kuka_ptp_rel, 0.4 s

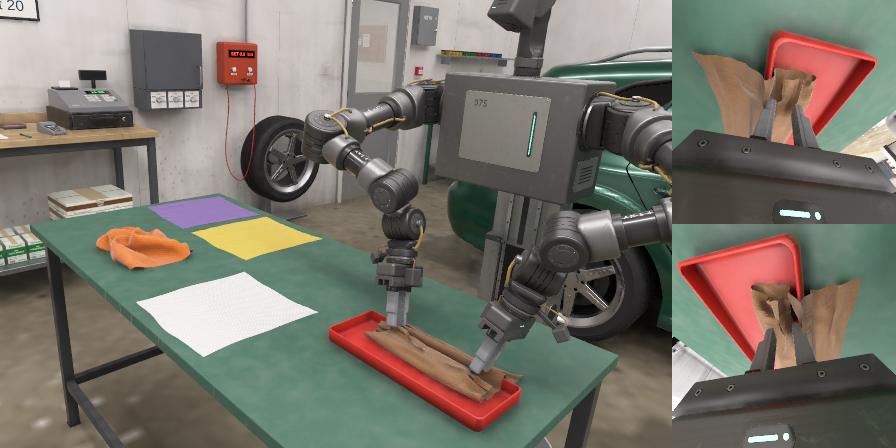R joints 81 8 -111 103 -55 -31 87, 478 7 850, 29 24 -93, -96 1 -29, 24. L joints 77 45 -107 115 -47 -27 57, 484 218 849, 28 -25 -93, 96 0 29, 24. Torso joints 785. Base. Camera 1288 619 1389, -67 -67 -31, -72 69 5

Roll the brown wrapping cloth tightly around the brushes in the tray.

R: PTP_REL {A1 -0.61, A2 -0.54, A3 1.78, A4 -3.33, A5 1.32, A6 5.11, A7 -2.55}
R: GRIP(26.6)
L: PTP_REL {A1 0.20, A2 -1.76, A3 0.99, A4 -2.13, A5 -1.30, A6 5.40, A7 1.33}
L: GRIP(26.6)
